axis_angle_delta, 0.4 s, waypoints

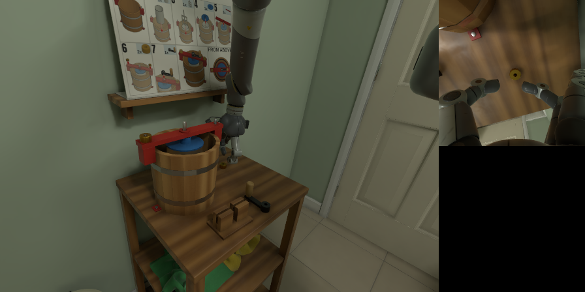R 650 56 47, 1 10 -99, 98 -22 -1, 40, tips 0 -35 158, 30 121 160, 0 29 159, -30 119 162. Base. Camera 55 491 438, 75 -51 -42, -54 -84 5

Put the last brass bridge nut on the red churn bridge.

position: 0.7 0.5 -0.3; rotation: -0.38 -0.16 0.91 13.0; gripper: 4.1; thumb: 0.0 0.2 0.0; index: 0.0 0.4 -0.3; middle: 0.0 0.2 0.1; ring: 0.0 0.6 -0.5
base: 0.0 0.0 0.0
